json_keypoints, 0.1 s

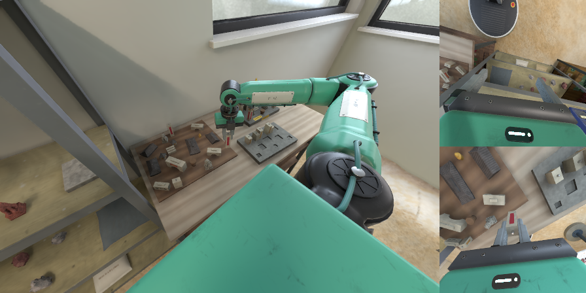R 446 -393 1014, 0 0 -100, -53 -85 0, 21. L 315 279 1222, 0 0 -100, 0 100 0, 110. Base. Head -41 48. Camera 113 -52 1480, 50 -44 -75, -66 -75 0
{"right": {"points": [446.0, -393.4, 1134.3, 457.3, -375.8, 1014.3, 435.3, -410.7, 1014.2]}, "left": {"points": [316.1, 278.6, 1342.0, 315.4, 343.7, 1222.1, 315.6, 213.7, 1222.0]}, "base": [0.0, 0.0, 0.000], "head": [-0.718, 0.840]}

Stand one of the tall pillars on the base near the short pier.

{"right": {"points": [410.9, -435.3, 1134.4, 415.2, -425.9, 1014.4, 407.0, -444.2, 1014.4]}, "left": {"points": [316.0, 278.9, 1341.9, 315.3, 344.0, 1222.0, 315.5, 214.0, 1221.8]}}
